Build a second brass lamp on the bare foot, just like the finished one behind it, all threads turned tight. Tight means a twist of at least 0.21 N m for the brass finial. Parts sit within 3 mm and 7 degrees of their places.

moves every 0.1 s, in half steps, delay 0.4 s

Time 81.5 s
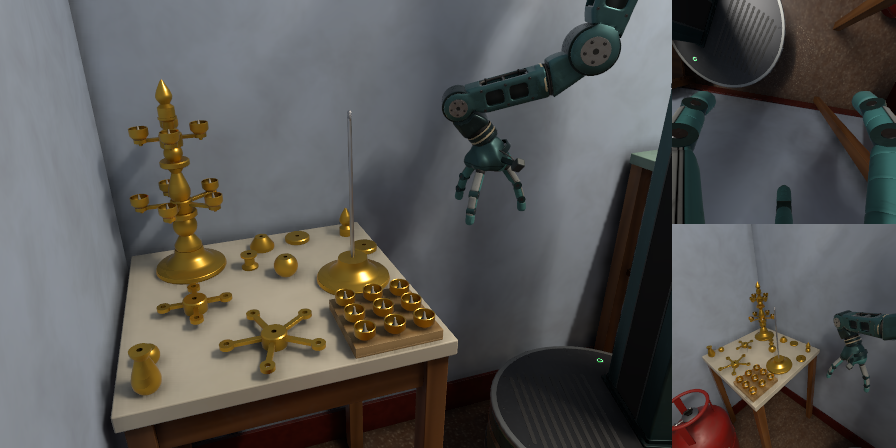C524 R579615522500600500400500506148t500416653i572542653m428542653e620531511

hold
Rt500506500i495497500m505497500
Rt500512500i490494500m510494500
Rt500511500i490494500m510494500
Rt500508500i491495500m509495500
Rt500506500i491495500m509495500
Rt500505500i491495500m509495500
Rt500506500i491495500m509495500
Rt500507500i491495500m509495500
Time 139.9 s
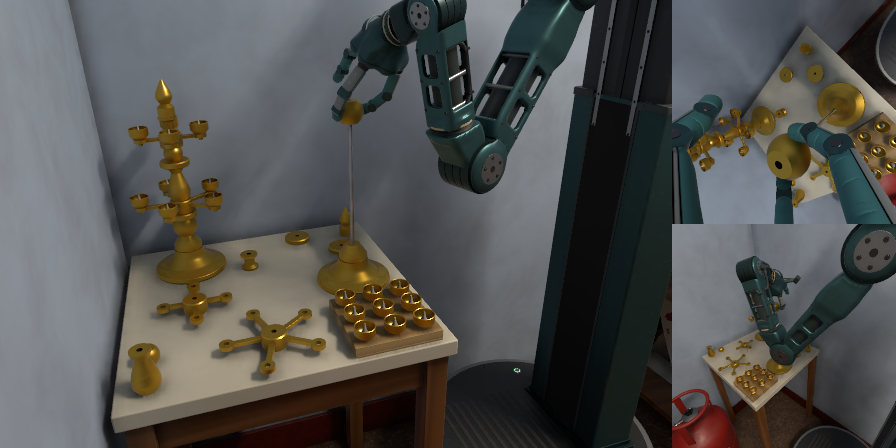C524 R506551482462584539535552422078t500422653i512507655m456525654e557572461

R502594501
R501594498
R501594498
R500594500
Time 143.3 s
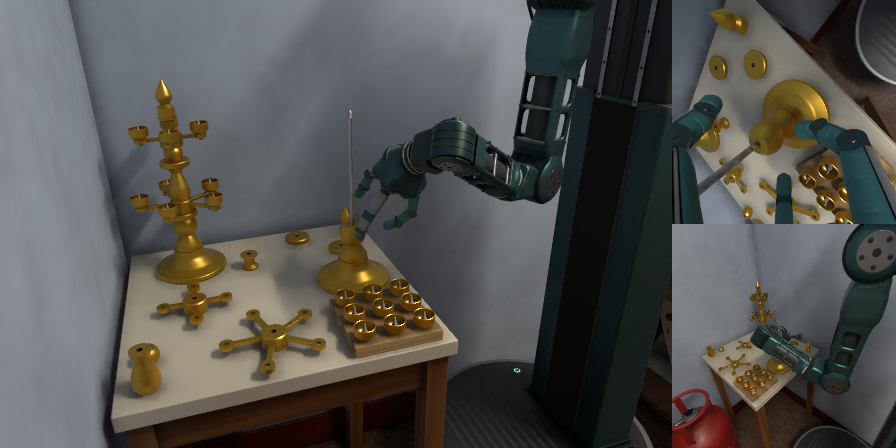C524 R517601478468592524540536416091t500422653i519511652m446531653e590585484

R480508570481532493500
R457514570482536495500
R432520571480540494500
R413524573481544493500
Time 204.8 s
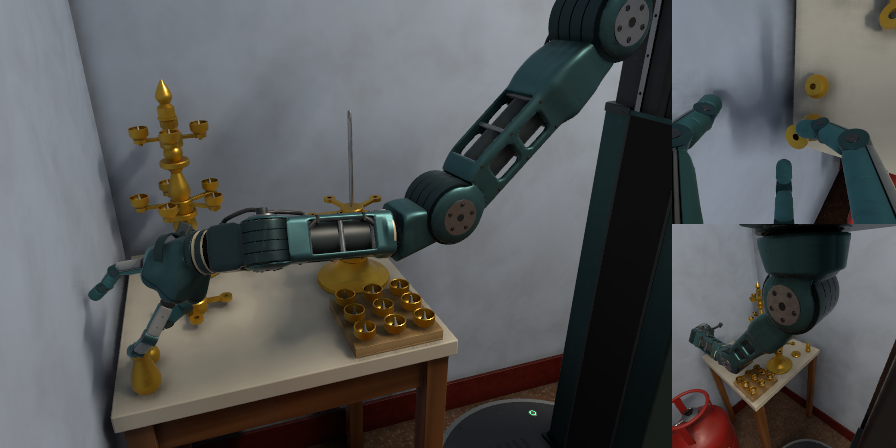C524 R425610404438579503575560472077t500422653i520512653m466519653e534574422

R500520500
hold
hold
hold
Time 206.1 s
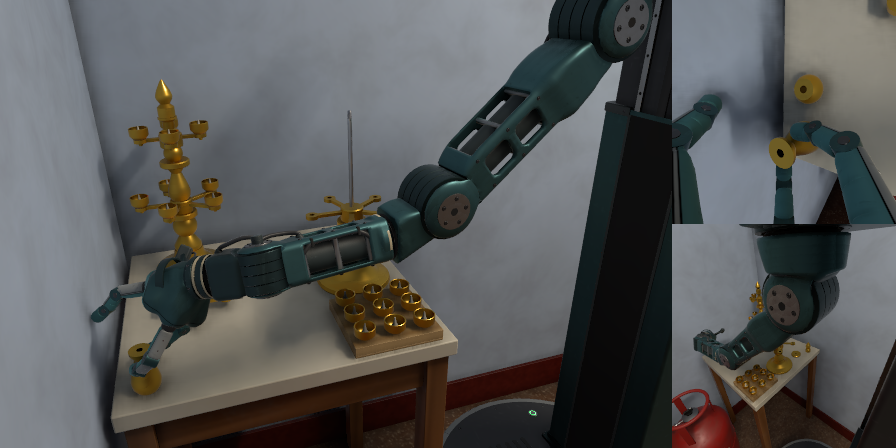C524 R423618404438579503575560472068t500422653i514508653m471516653e532572422

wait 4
R500500502
hold
hold
hold
Ri494496500m509495500
hold
Rm508495500
Ri496498499m511494498
Ri494496498m512493497
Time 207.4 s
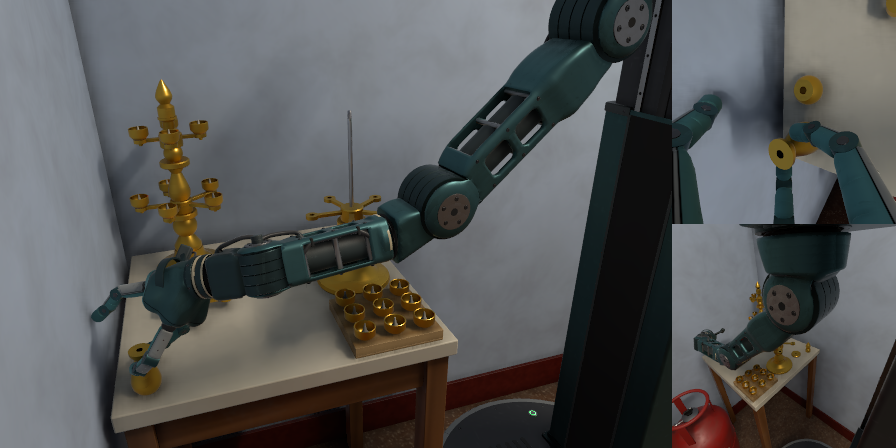C524 R423618404439579503575560472068t500422653i513508653m472516653e532572422

Ri491495496m514492495
Ri489493494m515491493
Ri487492492
Ri485492491
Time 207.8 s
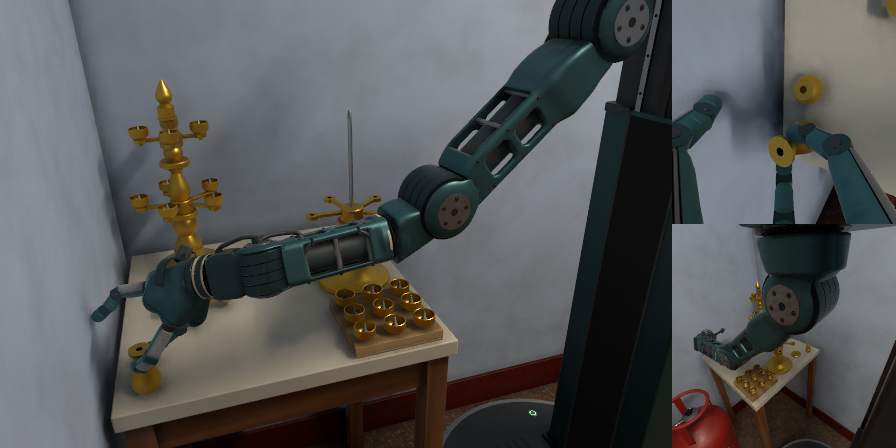C524 R423618404438579503575560472061t500422653i510506654m478513654e533572422

hold
hold
R500494500
R500486500
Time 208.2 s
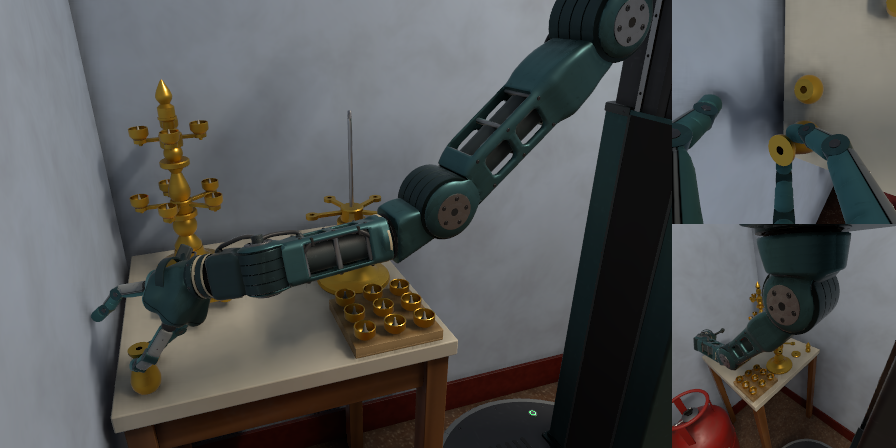C524 R423618404438579503575560472060t500422653i510506654m478513654e533572422

R498480500
R498480500
R500486500
hold
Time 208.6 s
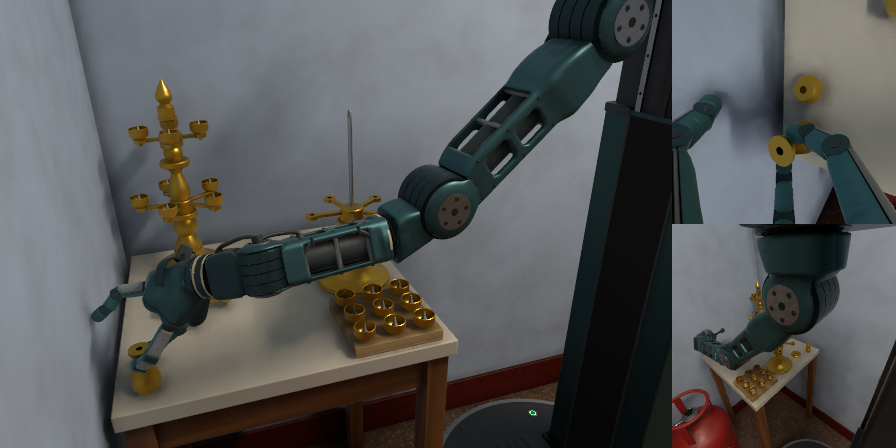C524 R424618405439579503575560472060t500422653i510505654m478513654e533572422

hold
hold
R508482508500510500500
R520464520500522500500
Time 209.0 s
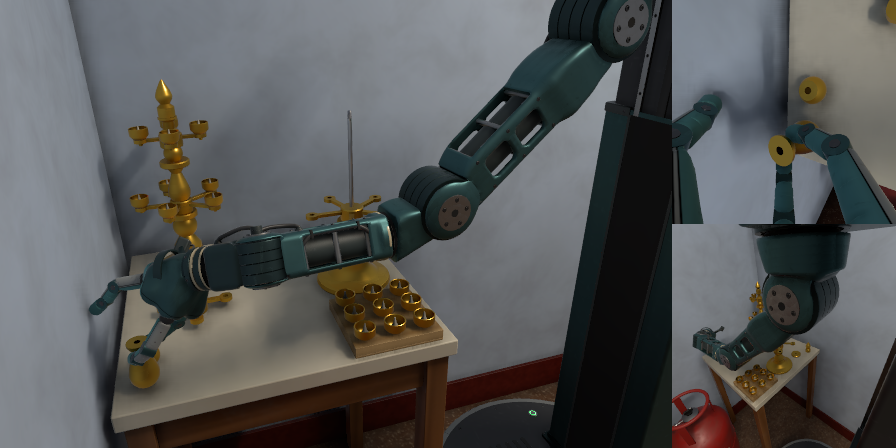C524 R423615405439579503575560472060t500422653i509505654m478513654e533572422

R535442535500534500500
R551426549502544500500
R559414559502548500500
R563414565502546498500
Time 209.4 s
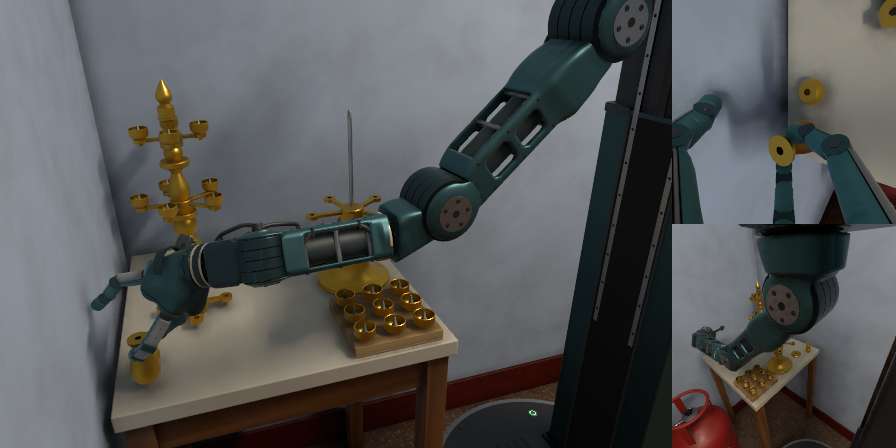C524 R425612406439579508573560467060t500422653i509505654m478513654e534573422

R565414565502544498500
R567414565502542500500
R567416565502538500500
R567418567502536500500
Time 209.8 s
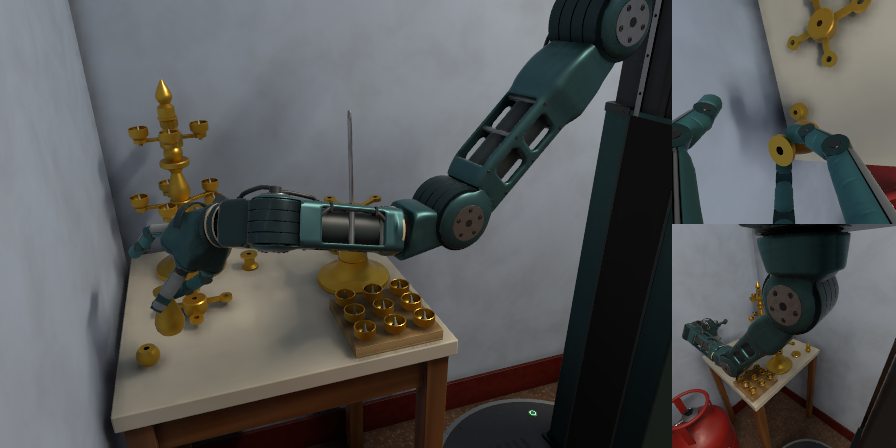C524 R436596418444579527560560447060t500422653i509505654m478513654e537576421

R569416569502536498500
R569416569502536498500
R569418569502534500500
R569420569502532500500
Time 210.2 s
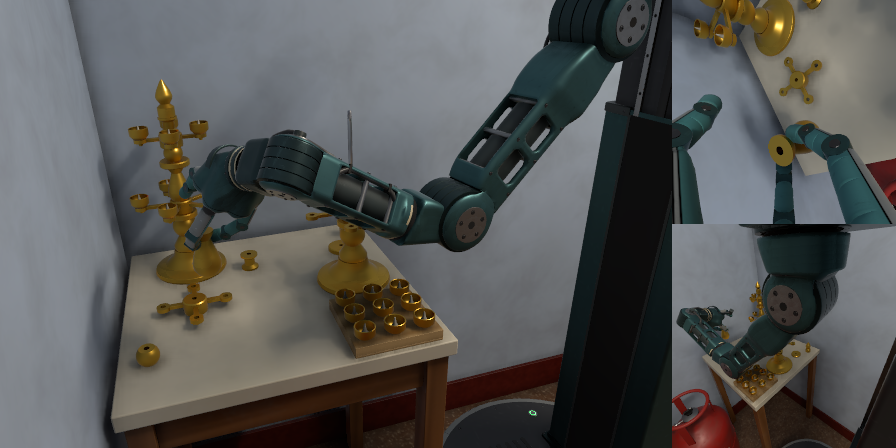C524 R452577434455578542541561432060t500422653i509505654m478513654e538576421

R571420569502532500500
R571420567502532500500
R573420567502532500500
R575420567502532500500
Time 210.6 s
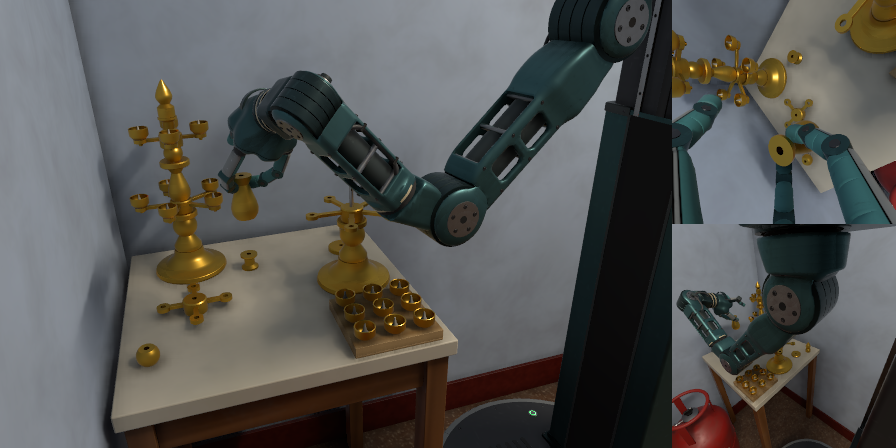C524 R465563446464578551527561425060t500422653i509505654m478513654e535574422

R575420569502532500500
R575424567502530500500
R569430559502528500500
R561440549502524498500
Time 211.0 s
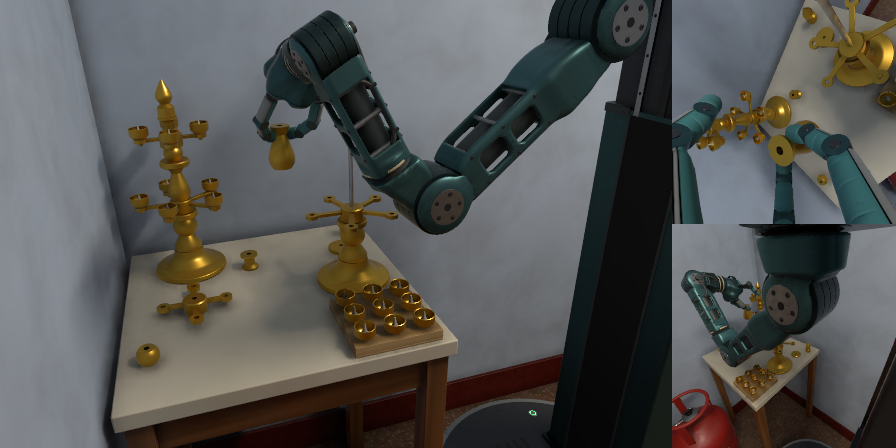C524 R482545461477578558507561421060t500422653i509505654m478513654e529569424

R547454537502518498500
R532470524502512500500
R516484512500508500500
hold
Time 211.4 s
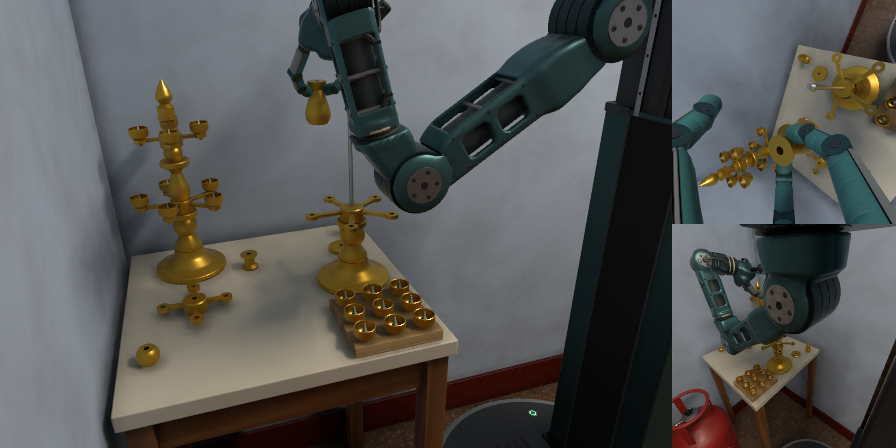C524 R495533472487578562495561421060t500422653i509505654m478513654e522562428

hold
hold
R514500508502500500500
R526504516
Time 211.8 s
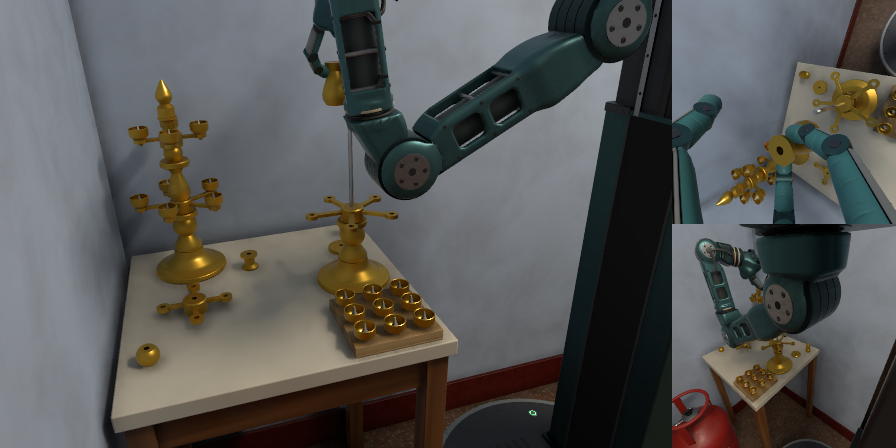C524 R499530475491578562490561422060t500422653i509505654m478513654e520559429

R530510518502500500500
R524512514
R514514508
R506514502
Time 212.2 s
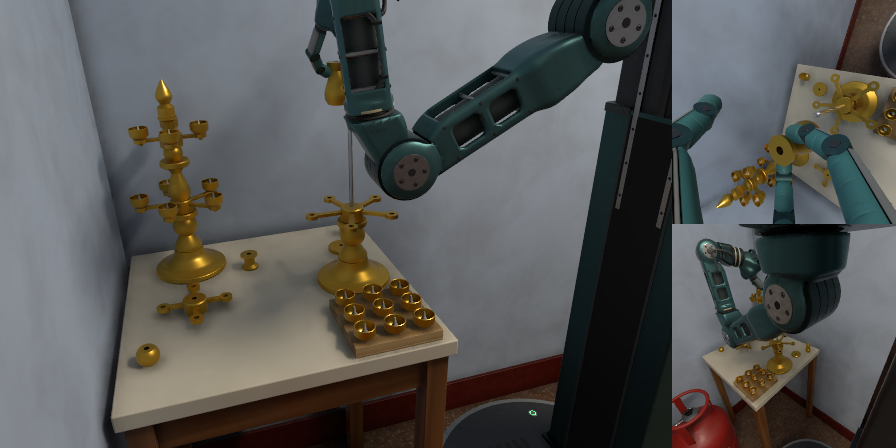C524 R502530477491577563490562422060t500422653i509505654m478513654e521560430

R502514498
R500510498
hold
R500500500
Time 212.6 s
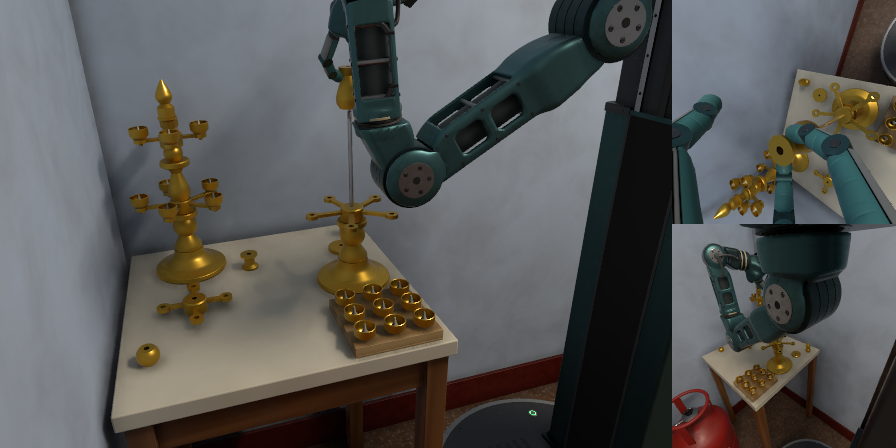C524 R505533479491577563490563423060t500422653i509505654m478513654e523564432

hold
hold
R500520500
R500542500
R500568500
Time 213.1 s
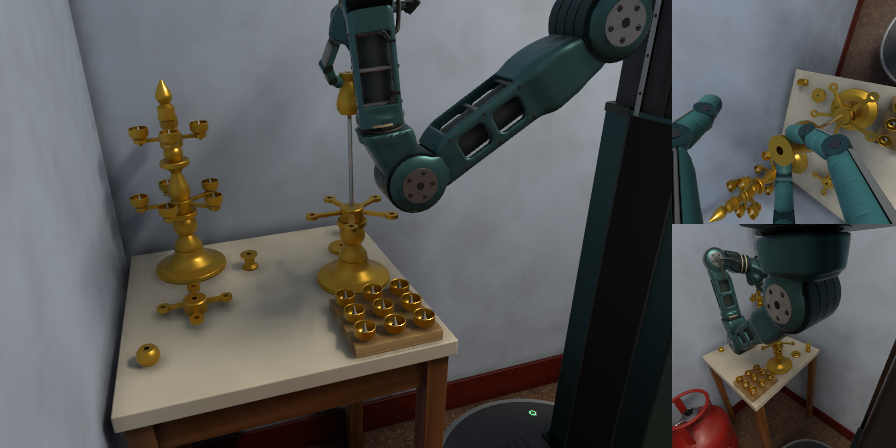C524 R505535479492577563490563423060t500422653i509505654m478513654e524565432

R500584500
R500596500
R500596500
R500596500
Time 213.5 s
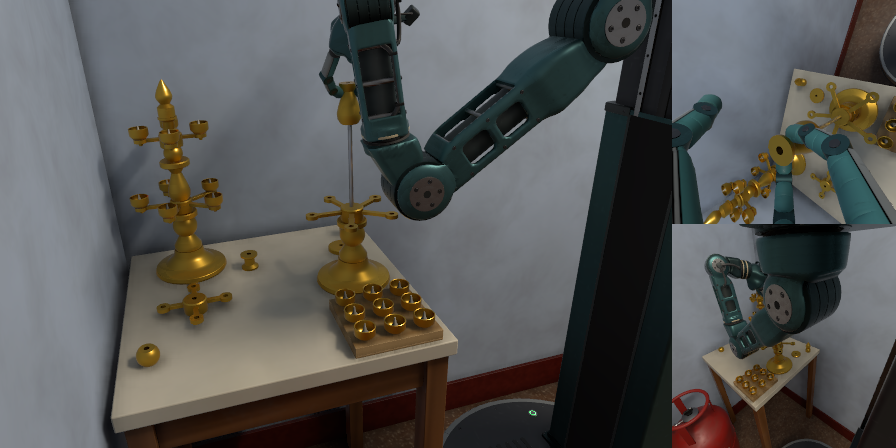C524 R505543479492577563490563423060t500422653i509505654m478513654e529572433

R500594500
R500582500
R500568500
R500548500
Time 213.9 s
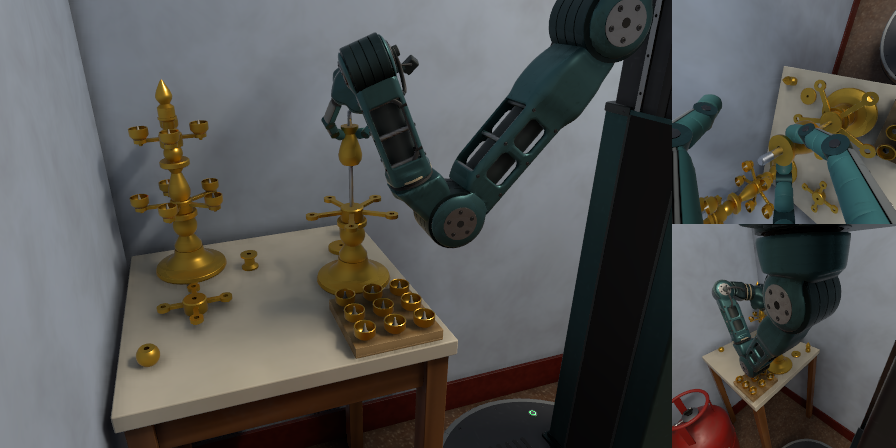C524 R505563479492577563490563423060t500422653i510506654m478513654e543585436

R500530500
R500512500
hold
Rm506497497
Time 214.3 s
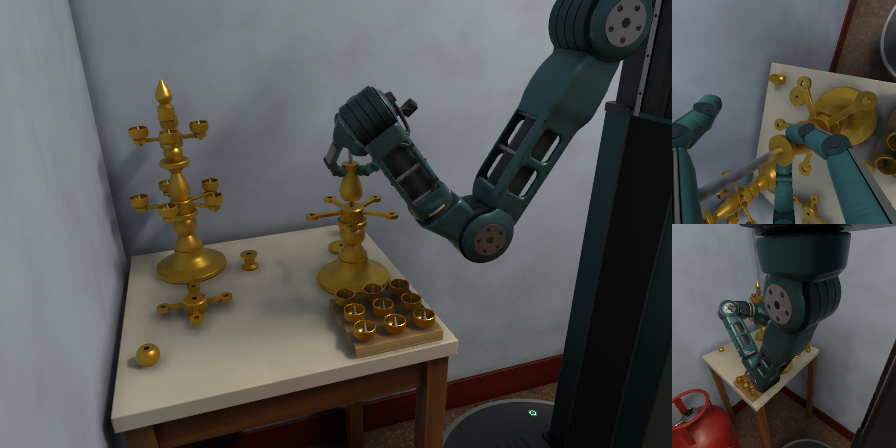C524 R505577479491577563490563423060t500422653i510505654m478513654e554591438

Rm508495496
Ri504502499m495503499
Ri507504500m492505499
Ri507504500m491505500
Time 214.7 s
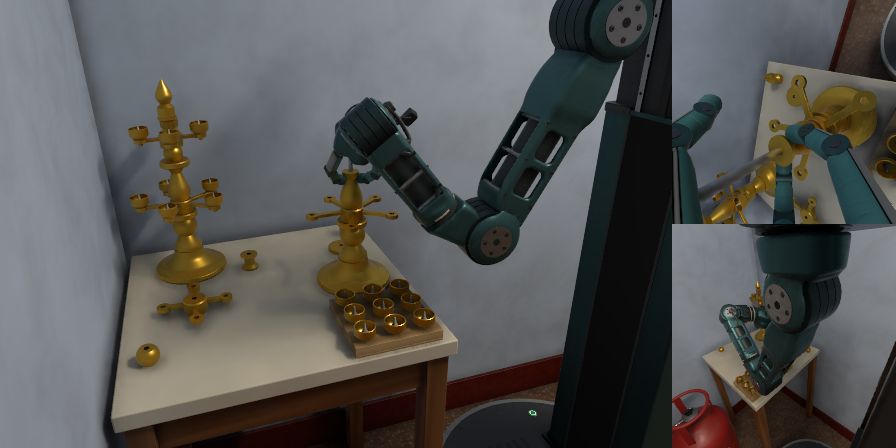C524 R505579479491577563490563423060t500422653i509505654m478513654e555591438

Ri507504499m490506501
R500500502i508504500m495503501
Ri505503500m498501500
Rm501500499
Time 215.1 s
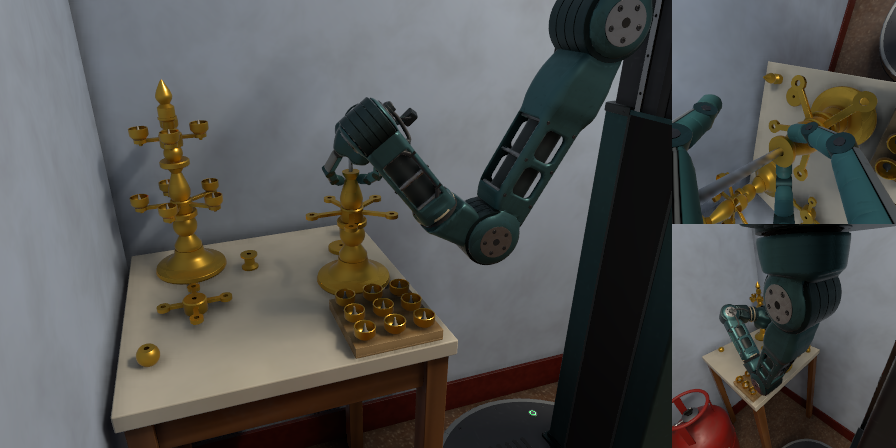C524 R505579479491577563490562423070t500422653i515509653m469518653e555591438

hold
hold
hold
R502492488
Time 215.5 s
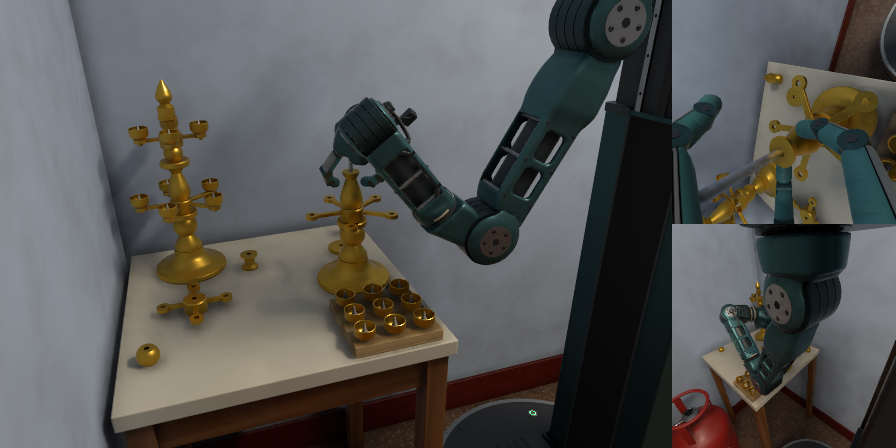C524 R505579479491577563490562423077t500422653i521512653m467519653e555591438

R504484474
R507480458
R511482452498498498500
R521490464492488490500
R532498486486476482500
R552508515484468474500
R567514541486466468500
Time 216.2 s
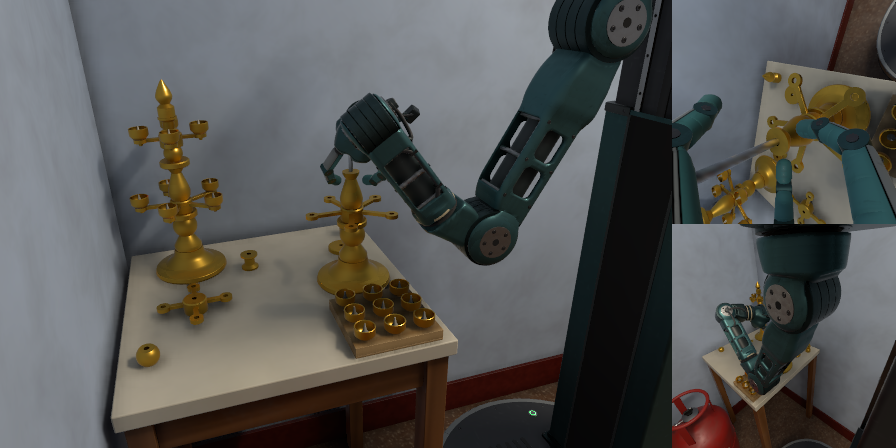C524 R506576473491577563490562423077t500422653i521512653m467519653e553590434

R569518571495472466500
R563518595500478468500
R542520613502486478500
R516520620502488488500
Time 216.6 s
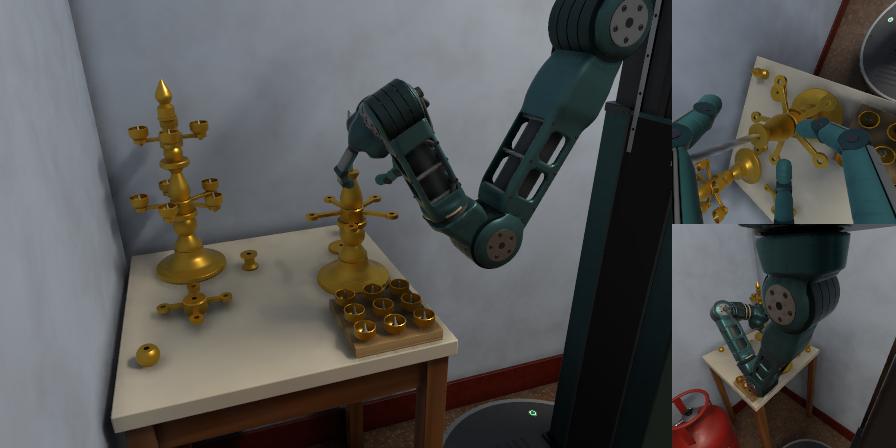C524 R516577473494584553517554417077t500422653i521512653m467519653e558593437

R484524622500484498500
R460530613496480506500
R443550597488474508500
R435570577482468506500
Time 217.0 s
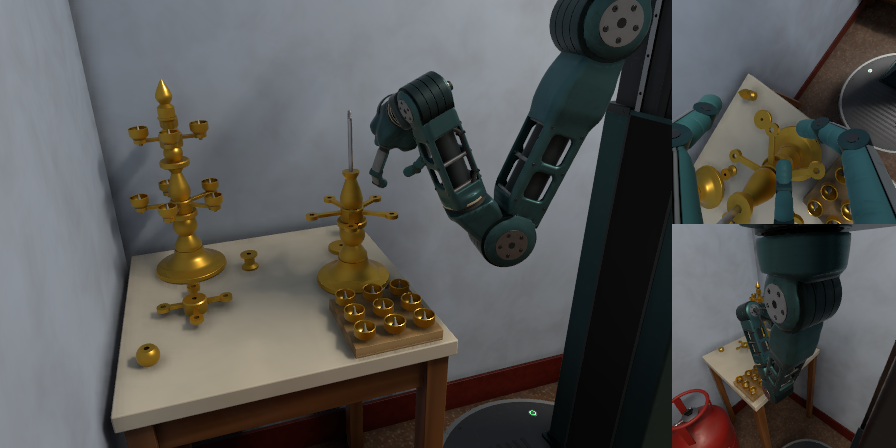C524 R526581492501585553535549420077t500422653i521512653m467519653e566596448

R437592549476466504500
R442608527472468500500
R446618505466474495500
R448616491464482491500
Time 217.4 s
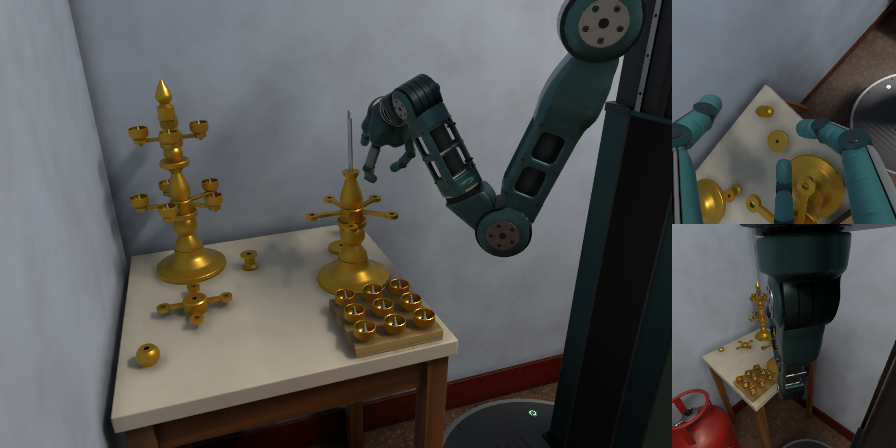C524 R517589513492588547546545424077t500422653i521512653m467519653e569597457

R450602479462492485500
R454580473464500481500
R464548473472504484500
R476522480482506488500
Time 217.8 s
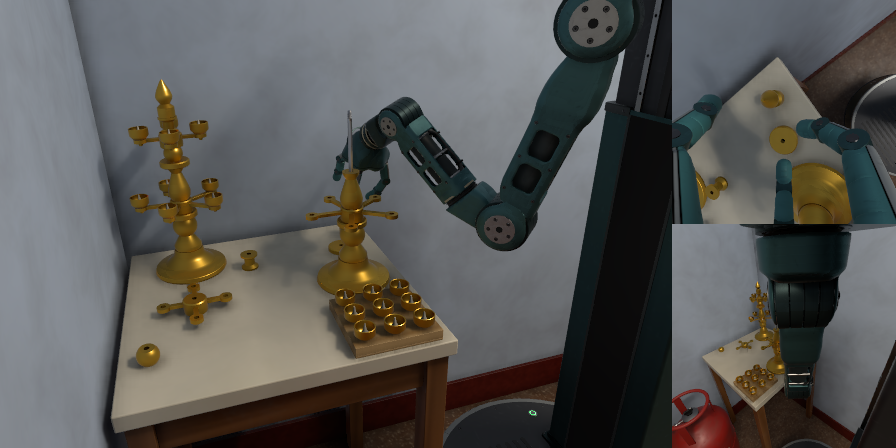C524 R505614517487597521564525427077t500422653i521512653m467519653e570596460

R488504488492504494500
hold
hold
R500500500
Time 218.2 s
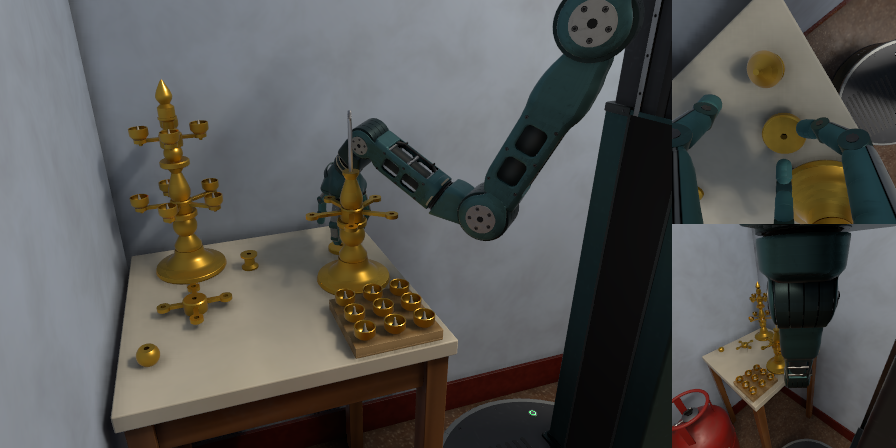C524 R498625512498600502564503424077t500422653i521512653m467519653e561593465

Rt500512500i516509500m496502500
Rt500519500
Rt500521500
Rt500517500
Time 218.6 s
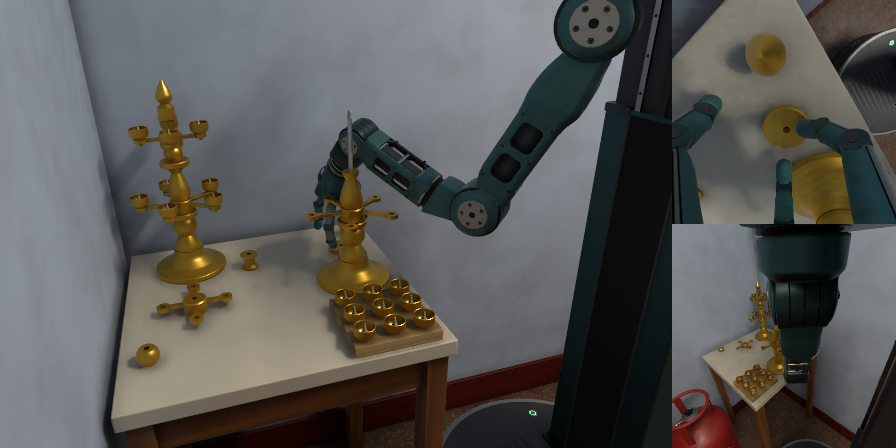C524 R497625511500600500564501423077t500423653i521512653m467519653e561592465

Rt500513500
Rt500511500i501501500
Rt500505499i493496498m508496498
R500502500i501500500m500500499
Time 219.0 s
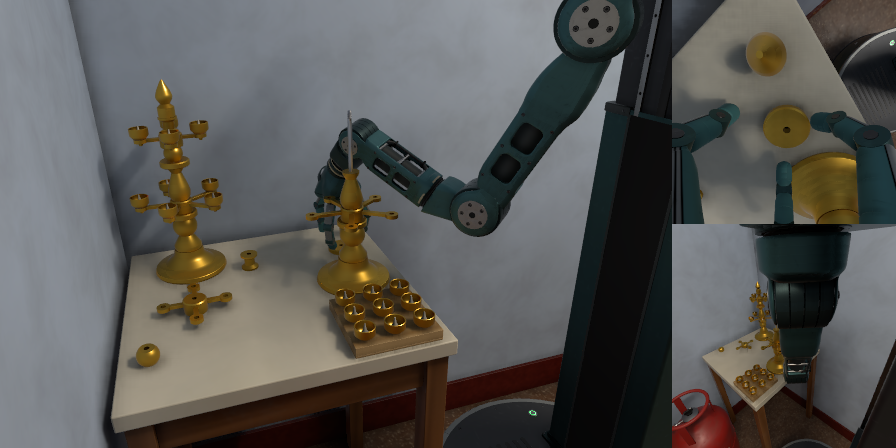C524 R497625511500600500564501423076t500446653i536521653m463521653e561592465

R502514498t500502500i502501500m498501500
R504526496498502498500
R504528496
R502522500500500500500
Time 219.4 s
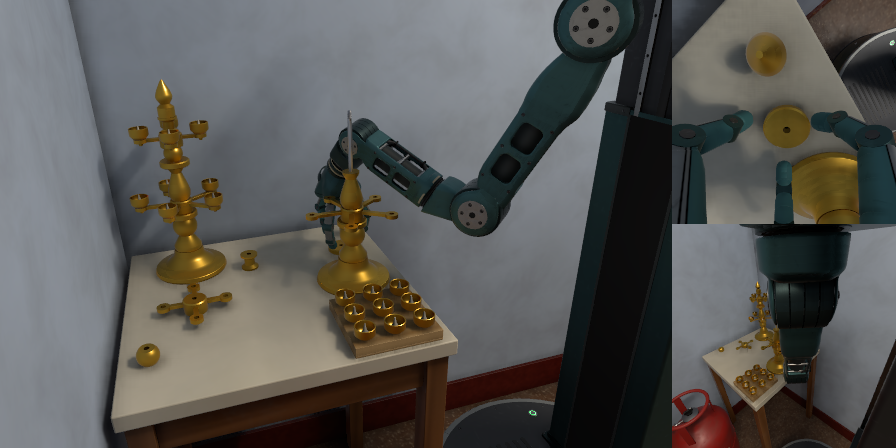C524 R497626511500600501564501423066t500455652i534520652m466520652e561592465

R502514500
R500504500
hold
hold
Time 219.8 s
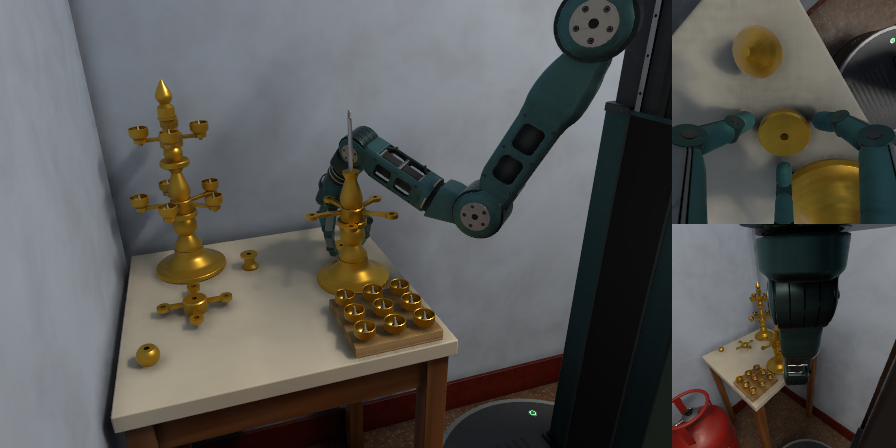C524 R498631511500600500563500422069t500457653i537521652m463521652e562593464

Rt500506500i495497500m505497500
Rt500511500i490494500m509495500
Rt500512500i490494500m510494500
Rt500506498i493496498m507496498
Rt500514495i482490493m518489493
Rt500524490i471483485m529483485
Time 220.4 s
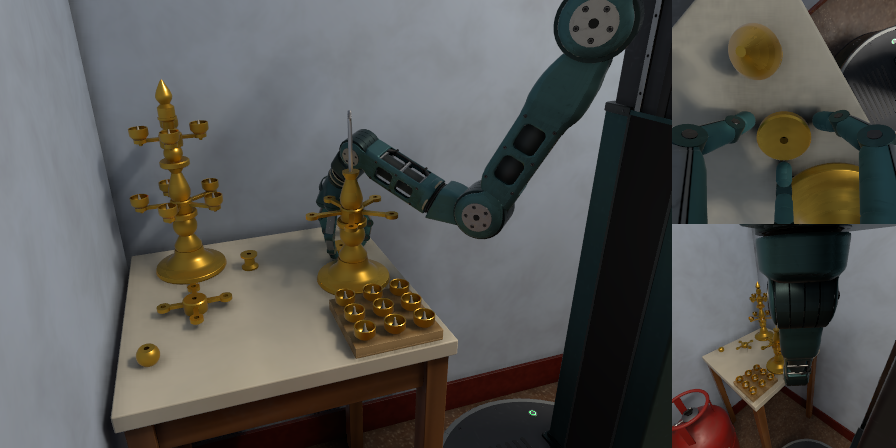C524 R498631511500600500563500423064t500460653i535520652m465520652e562593464

Rt500525489i469482484m531482484
Ri471483484
hold
hold
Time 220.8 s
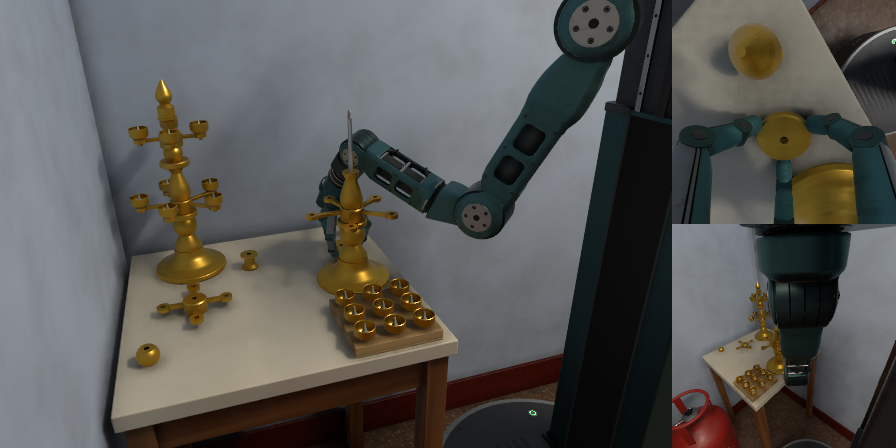C524 R498631511500600500563500422051t500466652i529517652m470517652e562593464

R500482500
R502466500
R512464504500496500500
R526470508500494500500
R540452515500498500500
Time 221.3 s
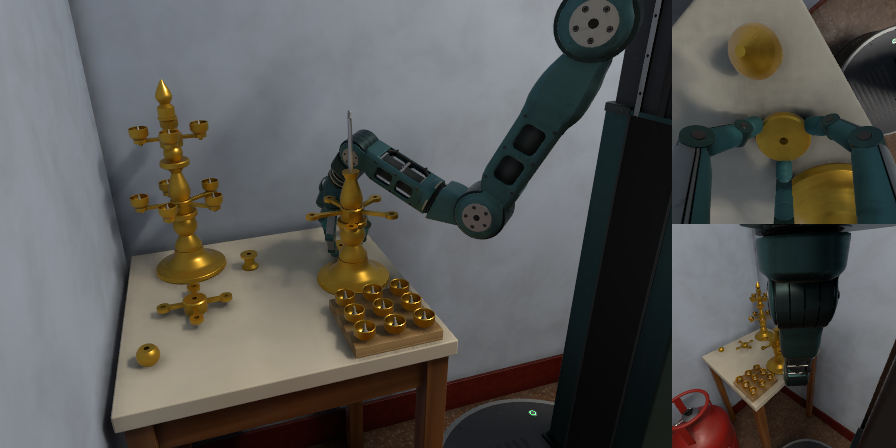C524 R498630511501600500563499422050t500467652i528516651m471517652e562593464

R546426515500502500500
R538400515500508500500
R520386508500512500500
R494380492498508500500
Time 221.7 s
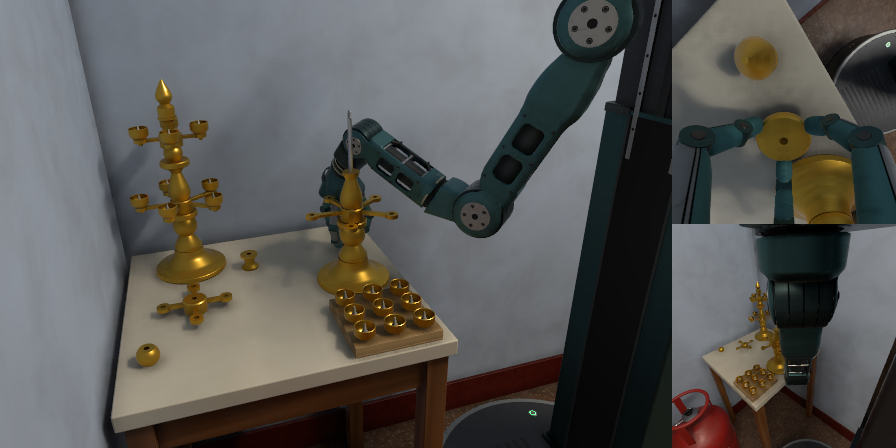C524 R502622512500600500565500424050t500467652i528516651m471517652e563593465

R472386470498500500500
R453400447500488504500
R441414431504480508500
R433430419506476512500
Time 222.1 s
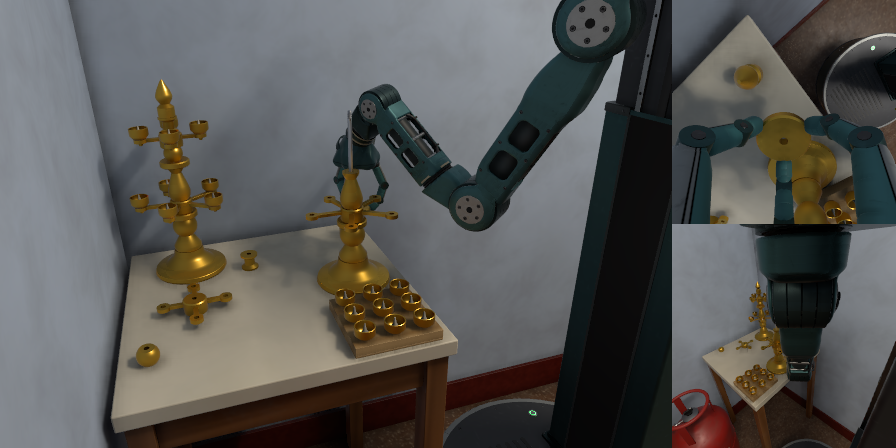C524 R507603514499600500560500420050t500467652i528516651m471517652e556588471

R429448411506474512500
R431468403504474504500
R434482395504474496500
R436492391502476492500
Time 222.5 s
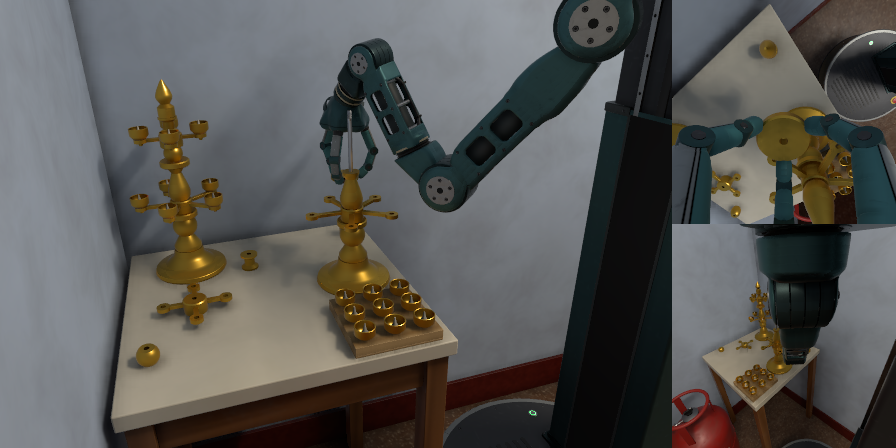C524 R497584503495600501568504426050t500467652i528516651m471517652e543581470

R436496391498482490500
R429492399494490490500
R419486407492500492500
R409482419494508496500t500524490m530481484
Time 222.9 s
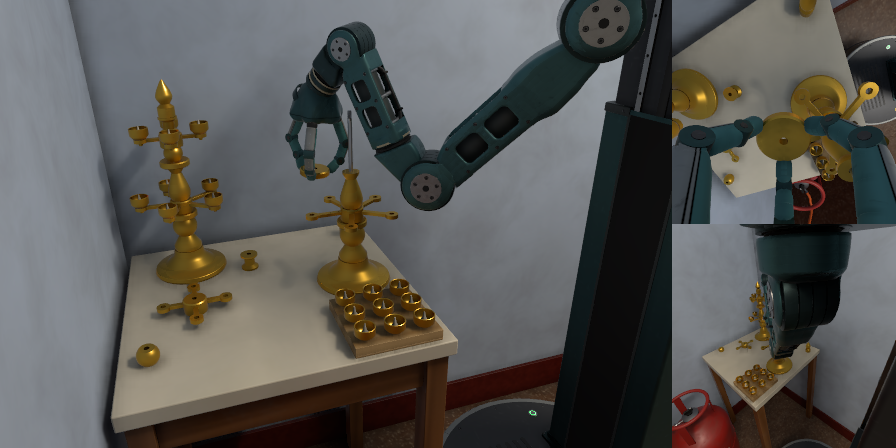C524 R483578482494600504580507441050t500467652i528516651m471517652e534577459

R403482431498514500500m530481484
R405480447500516502500m530481484
R417482463500518502500m530481484
R438486477498514502500m530481484
